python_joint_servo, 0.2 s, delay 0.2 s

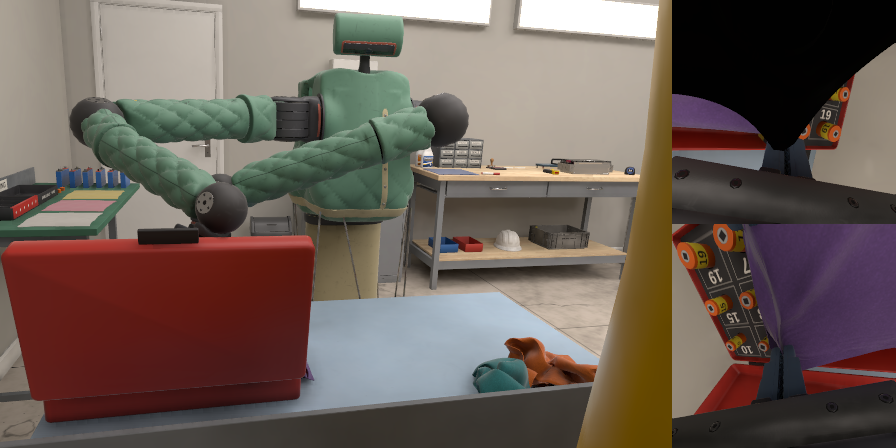R joints 89 64 -103 102 -115 90 41, 770 -533 141, 7 -42 -91, 1 91 -42, 2. L joints 94 -19 -110 78 -107 49 -69, 641 -533 141, 29 -41 -87, -1 -91 42, 3. Torso joints 759. Base. Camera 1623 -450 504, -95 23 -22, 22 97 4
right.servo_j([1.556, 1.111, -1.796, 1.775, -2.016, 1.564, 0.720])
right.gripper.move(0.002)
left.servo_j([1.643, -0.332, -1.916, 1.354, -1.869, 0.856, -1.207])
left.gripper.move(0.003)
torso.move(0.759)
base.move(0.000, 0.000, 0.000)

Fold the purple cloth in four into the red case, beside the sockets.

right.servo_j([1.570, 1.119, -1.814, 1.773, -2.084, 1.615, 0.705])
right.gripper.move(0.001)
left.servo_j([1.624, -0.340, -1.896, 1.337, -1.922, 0.792, -1.172])
left.gripper.move(0.001)
